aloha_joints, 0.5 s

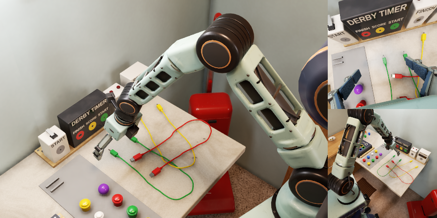R joints -27 39 0 104 -13 16 21, 568 247 81, 35 10 -93, 29 -96 1, 138. Torso joints 420. Base. Camera -201 558 1035, 60 -39 -70, -55 -84 0
[-0.466, 0.684, -0.006, 1.816, -0.230, 0.279, 0.372, 1.00, 0.420, 0.000, 0.000, 0.000]

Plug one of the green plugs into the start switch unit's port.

[-0.448, 0.724, -0.003, 1.804, -0.237, 0.240, 0.399, 1.00, 0.420, 0.000, 0.000, 0.000]
